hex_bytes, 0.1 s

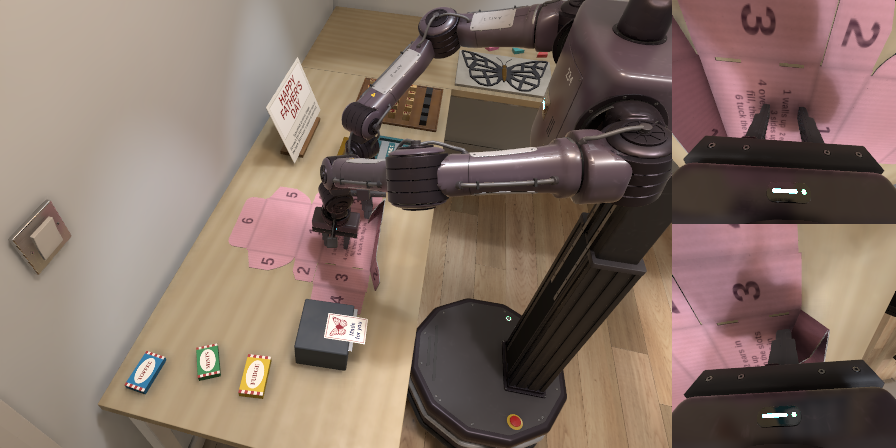R 108 915 884, 13 98 -13, 97 -16 -18, 0. L 22 924 785, 3 99 17, -98 0 19, 40. Base. Camera 939, 2 74 68, 100 -2 0

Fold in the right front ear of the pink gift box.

7CD83C80C7E584B802FFF800800800800800800A34800800800
